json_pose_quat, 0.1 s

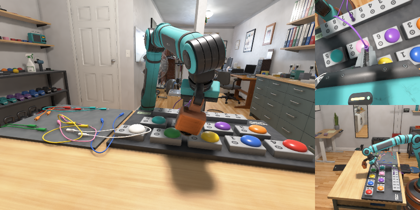R 577 454 122, -58 -5 -81, -9 100 0, 10. Base. Camera 1115 511 289, -89 -35 -29, -38 92 3
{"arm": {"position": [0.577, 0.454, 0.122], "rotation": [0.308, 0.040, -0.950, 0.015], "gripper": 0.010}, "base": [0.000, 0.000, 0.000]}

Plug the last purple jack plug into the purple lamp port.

{"arm": {"position": [0.577, 0.478, 0.103], "rotation": [0.326, 0.045, -0.944, 0.015], "gripper": 0.000}}
